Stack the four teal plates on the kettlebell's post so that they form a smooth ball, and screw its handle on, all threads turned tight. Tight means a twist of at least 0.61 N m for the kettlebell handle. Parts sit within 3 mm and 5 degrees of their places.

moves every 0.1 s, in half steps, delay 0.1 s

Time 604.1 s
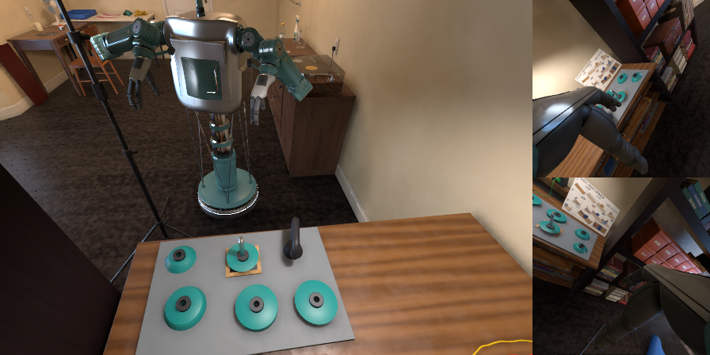C542 R393598464500600500472500404096t515488623i521606624m504606625e339570523 L495609458500600500528500596096t515512623i521394624m504394625e539608520

hold
B501502500
B503508500
B507515500
B511523500
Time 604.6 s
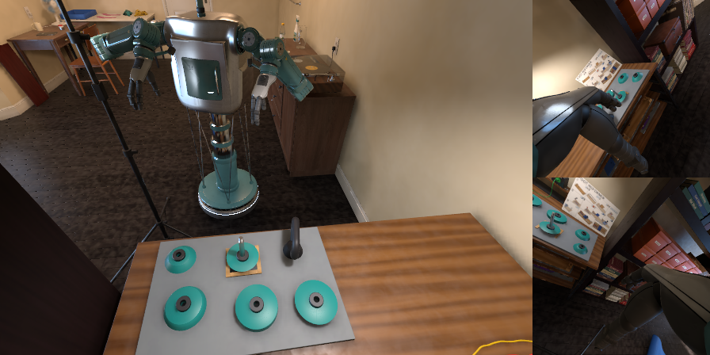C542 R395598462500600500472500404096t515488623i521606624m504606625e340570522 L496608457500600500528500596096t515512623i521394624m504394625e540608519

B514531499
B516537499
B519543499
B522549499
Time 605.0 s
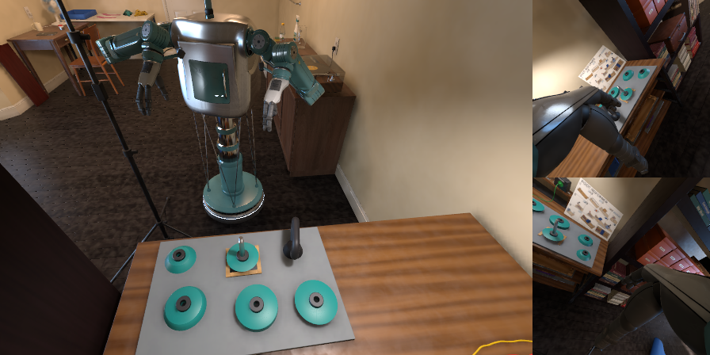C542 R407598452500600500471500404096t515488623i521606624m504606625e351570513 L508609446500600500529500596096t515512623i521394624m504394625e551608510

B524553499
B526557499
B527560499
B527562499
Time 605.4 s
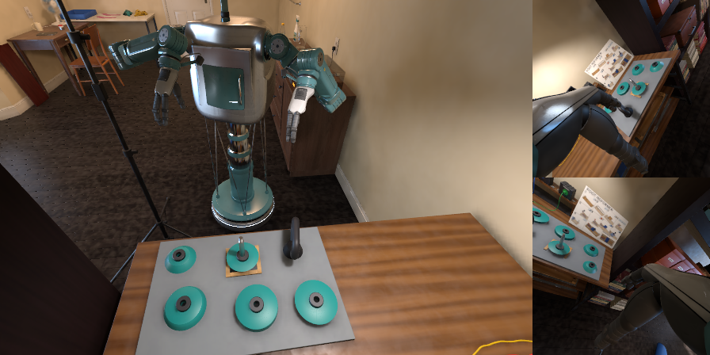C542 R426598435500600500471500404096t515488623i521606624m504606625e370570497 L528609428500600500529500596096t515512623i521394624m504394625e570608493

B528563499
B528563499
B528562499
B527560499
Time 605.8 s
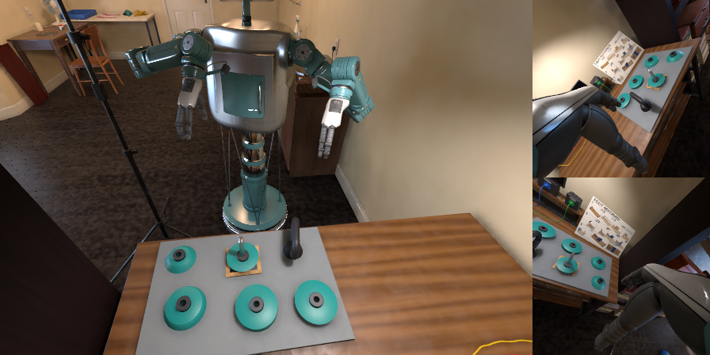C542 R449598415500600500471500404096t515488623i521606624m504606625e393570477 L551609408500600500529500596096t515512623i521394624m504394625e592608473

B526558499
B525555500
B523550500
B520545499
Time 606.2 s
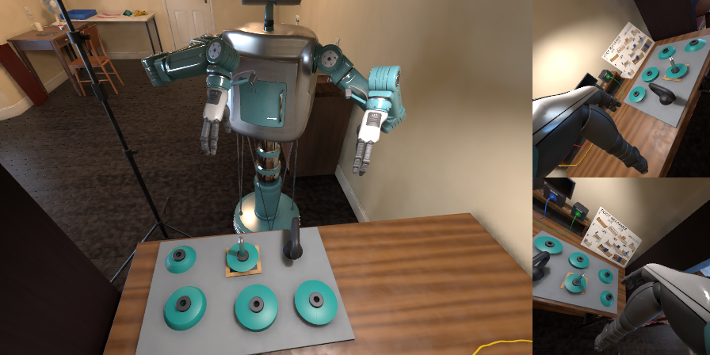C542 R470598396500600500471500404096t515488623i521606624m504606625e414570459 L571609390500600500529500596096t515512623i521394624m504394625e614608454

B518539499
B515533499
B512526500
B508519500
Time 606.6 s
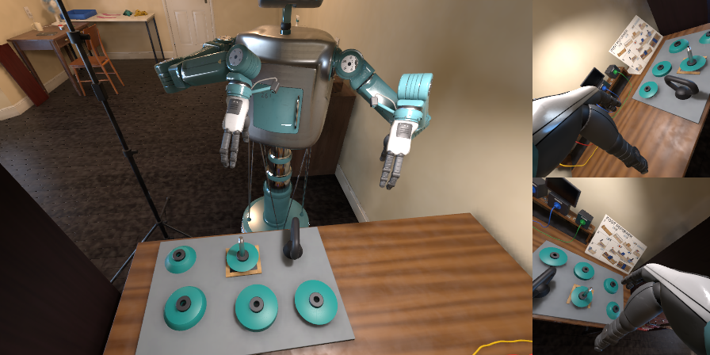C542 R482598385500600500470500404096t515488623i521606624m504606625e429570446 L583609378500600500530500596096t515512623i521394624m504394625e628608440

B505511500
B503505500
B509503500
B521506499
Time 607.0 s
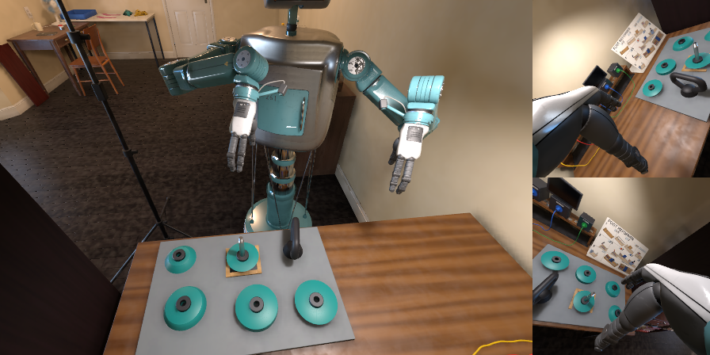C542 R487598381500600500470500404096t515488623i521606624m504606625e433570442 L588609374500600500530500596096t515512623i521394624m504394625e633608436

B535510499
B546513500
B554515500
B556516499
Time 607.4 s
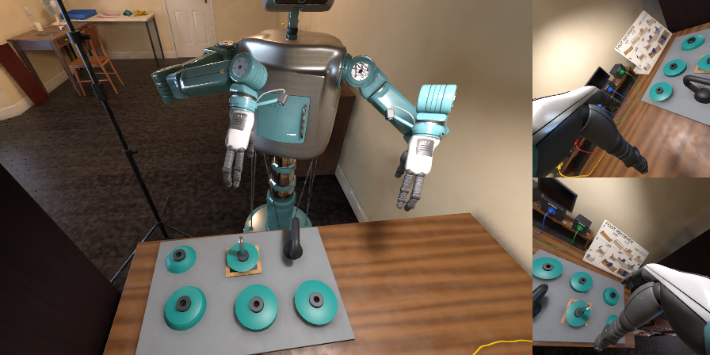C542 R486598364500600500470500405096t515488623i521606624m504606625e433570428 L587609357500600500530500595096t515512623i521394624m504394625e632608422

B554516499
B548514500
B539512500
B527508500
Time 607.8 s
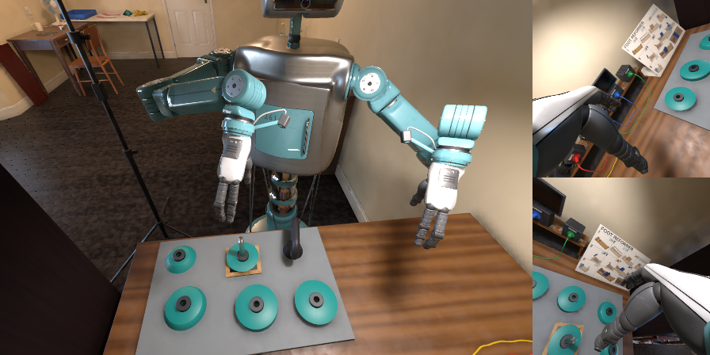C542 R485599340500600500470500405096t515488623i521606624m504606625e432570403 L586609332500600500530500595096t515512623i521394624m504394625e632608397

B513503500
hold
hold
hold
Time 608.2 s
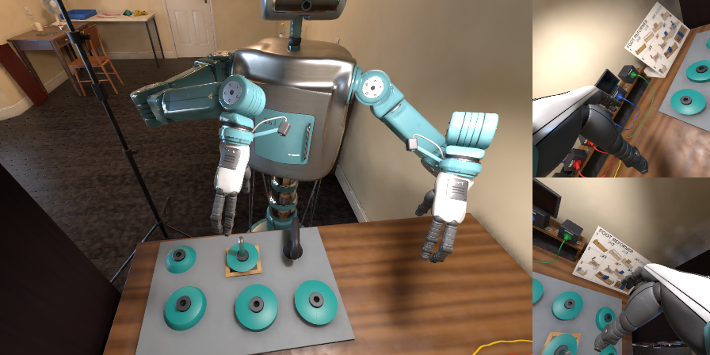C542 R485598335500600500470500405096t515488623i521606624m504606625e432570395 L586609328500600500530500595096t515512623i521394624m504394625e631608389

hold
hold
hold
hold
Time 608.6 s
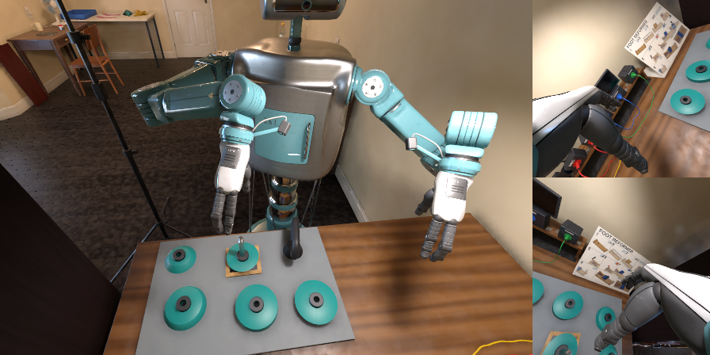C542 R485598335500600500470500405096t515488623i521606624m504606625e432570396 L586609328500600500530500595096t515512623i521394624m504394625e631608389

hold
hold
R500506500e503516497 L500506500
R500520500e508546494 L500518500e510508502
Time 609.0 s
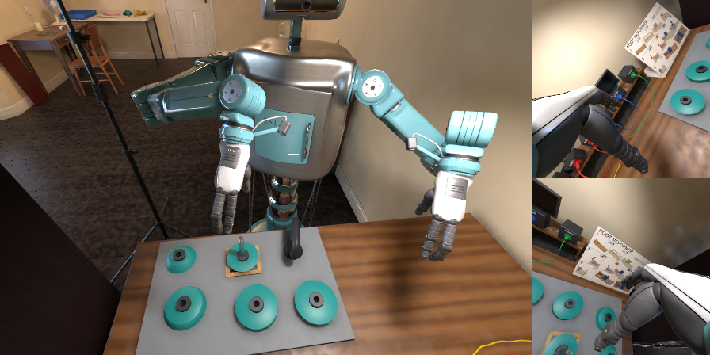C542 R485598335500600500470500405096t515488623i521606624m504606625e432570395 L586609328500600500530500595096t515512623i521394624m504394625e631608389

R499536498e509572489 L499536498e517516504
R500548497e509582489 L500548497e518526506
R500558497e509586489 L499556498e515536508
R500552500e509578489 L500550500500500500500e511536504
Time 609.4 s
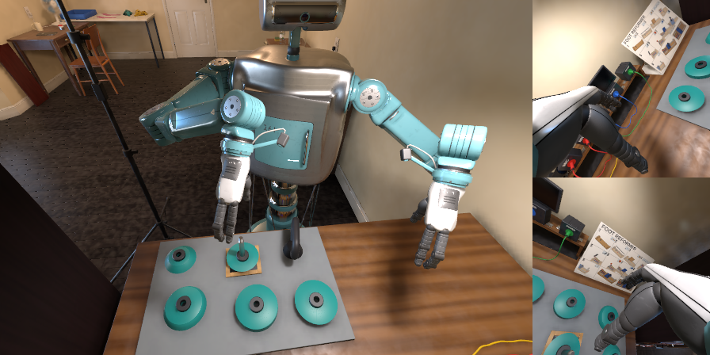C542 R485607335500600500470500405096t515488623i521606624m504606625e433583394 L586617327500600500530500595096t515512623i521394624m504394625e634612390

R500544500e508570488 L500544500e508536501
R500542500e508566488 L500542500e507534499
R500546500e509568489 L500544500e508536501
R500542500e511566488 L501542502e508534501
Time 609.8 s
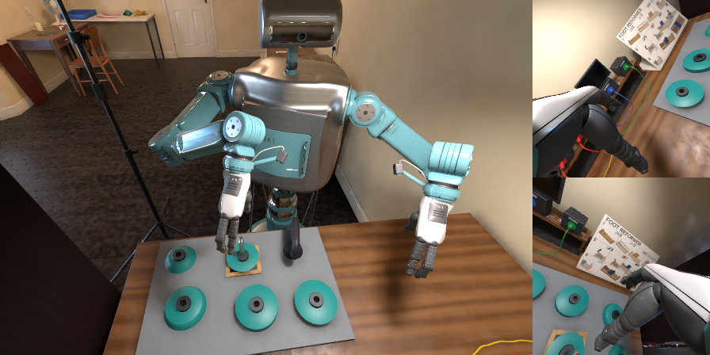C542 R485617335500600500470500405096t515488623i521606624m504606625e435599391 L586628327500600500530500595096t515512623i521394624m504394625e636620391

R501538502e512566487 L501540502e508532501
R500530503e511556485 L500530500e509528495
Re505532488 L500514500e509514495
Le507500499
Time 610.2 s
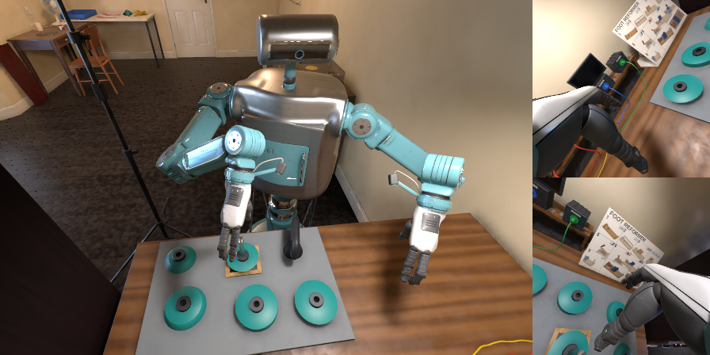C542 R485625335500600500470500405096t515488623i521606624m504606625e437613389 L586635327500600500530500595096t515512623i521394624m504394625e638627391

hold
hold
L500504500
hold
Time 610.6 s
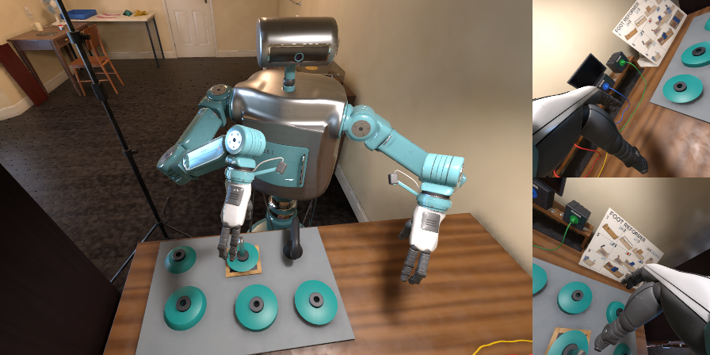C542 R485624335500600500470500405096t515488623i521606624m504606625e437614388 L586635328500600500530500595096t515512623i521394624m504394625e639627391

Rm500498500
Ri498500500m500481499
Ri496500500m500456485
Ri495500500m501444462
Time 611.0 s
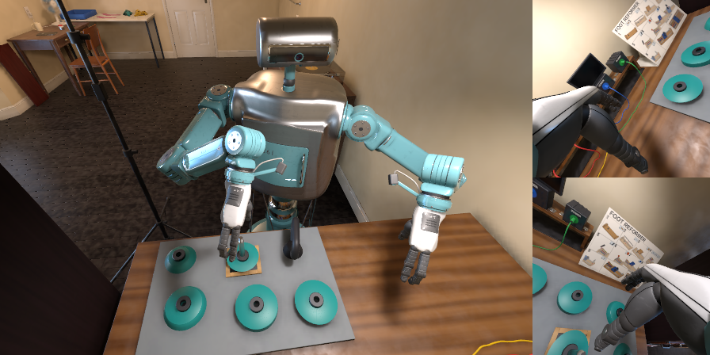C542 R485624335500600500470500405096t515488623i520606624m504595625e437614388 L586635328500600500530500595096t515512623i521394624m504394625e639627391

Rm502458456
Ri498500500m502481468
hold
Rm501498493
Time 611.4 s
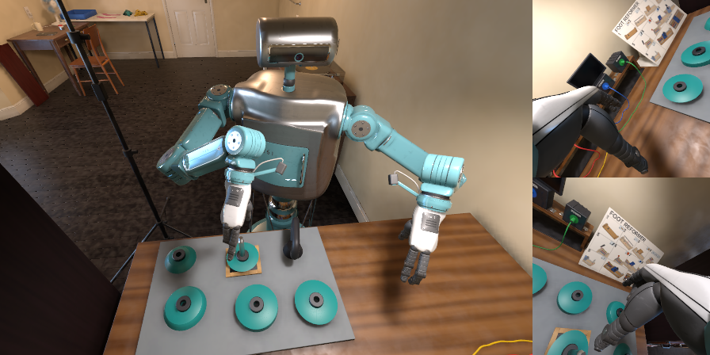C542 R485624335500600500470500405071t515488623i516604624m506544580e437614388 L586635328500600500530500595096t515512623i521394624m504394625e639627391

Rm500500495
Rm500500496 Lm500502500
Li498500500m500519499
Li496500500m500544485
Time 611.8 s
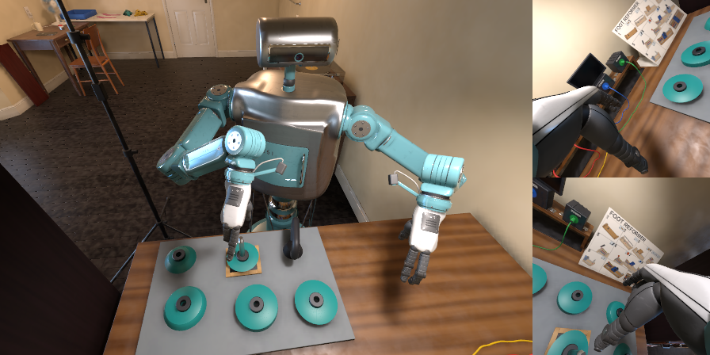C542 R485624335500600500470500405072t515488623i516605624m506544575e437614388 L586635328500600500530500595096t515512623i521394624m504395625e639627391

Li495500500m501556462
Lm502542456
Li498500500m502519468
hold
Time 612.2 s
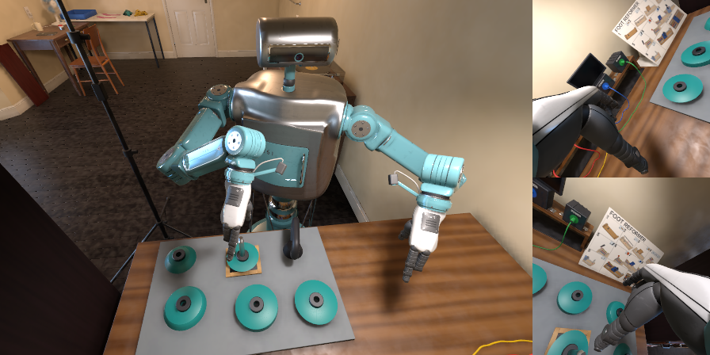C542 R485624335500600500470500405072t515488623i516605624m506544574e437614388 L586635328500600500530500595072t515512623i516396624m505454586e639627391

Lm500502493
Li499501500m500500495
R506506498499498496500t500506501i499494501e496500501 L494506500501498504500t500494501i499506501
R518518493499496490500t500511501i499489501e490500503 L485514497501496510500t500489501i500511501
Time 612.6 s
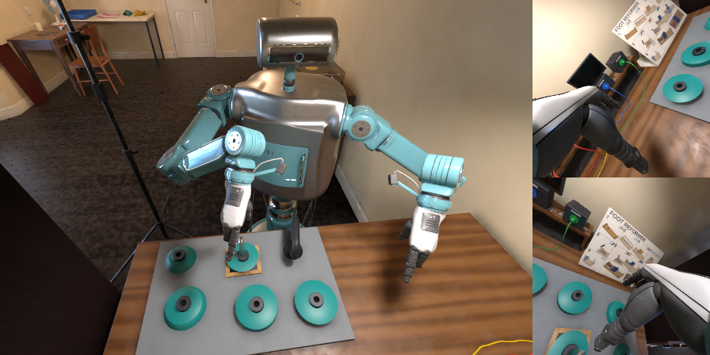C542 R485625335500600500470500405071t515488623i516605624m506544574e437614388 L586635328500600500530500595071t515512623i515396624m506457575e639627391

R529532488498494486500t500511501i500489501e488502505 L471524493502492514500t500488501i500514499
R541544483497492481500t500511499i500488495e488504505 L458534491503492519500t500489499i500513493
R550552481496490480500t500511494i500487488e491506505 L453538488503492519500t500489494i500513486
R551552480496490480500t500512487i501487484e500518506 L450540487501490520500t500487486i500509487
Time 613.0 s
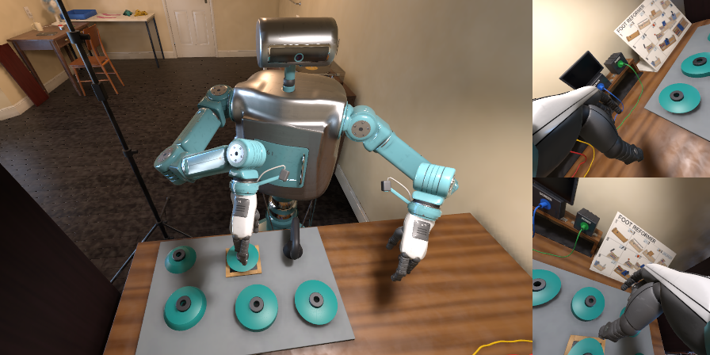C542 R493632332511599499475502403049t515502624i515589623m506544574e435614389 L579641326489599502525501597048t515498624i515414621m506456574e636632390

R550552478497490479500t501513490i500494497 L451540489503490521500t500490484i500504492
R551552480497490479500t500515496i501489499m500500498 L451542489504490520500t500492493i500503498
R550554478496490480500t500502495i500499496m499500500 L450542487503490519500t500491501i502511495m500500497
R551554480496490480500t500503496i501497497m500500499 L451540489501490520500t500500499i500500499m500501500
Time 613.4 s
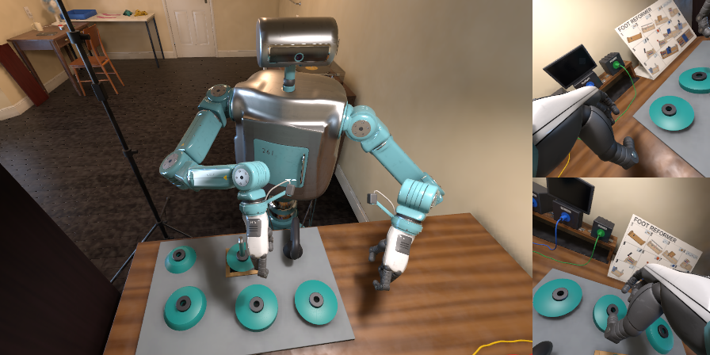C542 R504643328526597498483503402026t516519614i516575615m506544573e437620390 L568649324474597503517502599031t516484610i515421610m506456574e630640390

R551552480496490480500t501510494i501492497m500500498 L453540491503490521500t500496497i500503499m500500499
R551552480496492480500t500497497i500503499m500500501 L451540489503490521500t500504495i499494500m500500501
R550552481496492480500t500501501i500497498m500500499 L450542490503490519500
R550554481496490480500t500494498i499506497m500500502 L451542492503492519500m500500501
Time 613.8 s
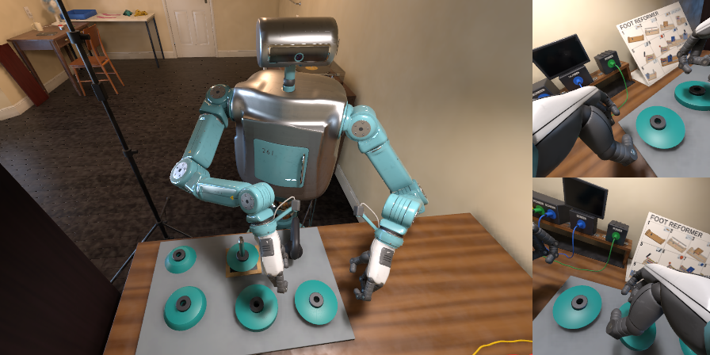C542 R516654323540592498490503401022t516521608i516573610m506543573e442629392 L556658321460591502510502600028t516482608i516423608m506456573e623649392

R552552484496490480500t500495499i500505499 L451540492501492520500
R552552484496492480500e529526509 L451542492503490521500
R552548487496492480500i500503500e529520507 L452540493503490519500
R548544491497492481500e523510502 L459536495501492517500
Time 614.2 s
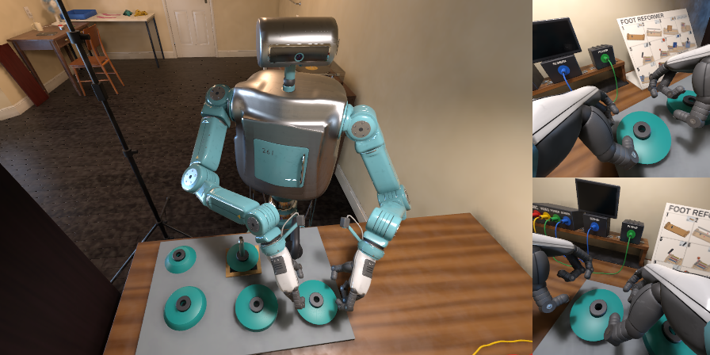C542 R526664320551586499496501400030t516516608i516578609m506544574e448636394 L547665320448586501504501600031t516485607i516421608m506456574e614657395

R537534494498494488500e516500497 L467528499502494512500
R524522498499498496500e510494494 L477518498
R513512500e506494495 L487510498
L494504500
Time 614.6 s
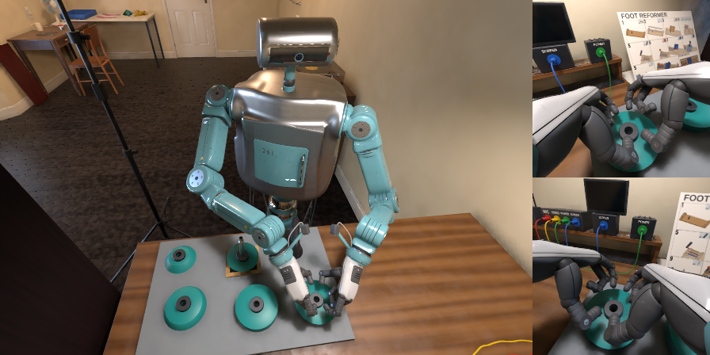C542 R535671319559581501501500400031t516515608i516579608m506544574e453636394 L539671319441581500499499600031t516485607i516421608m506456574e608662397

hold
R500500500
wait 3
R500508497 L500508500498500501500
R502516496e502496499 L500516497
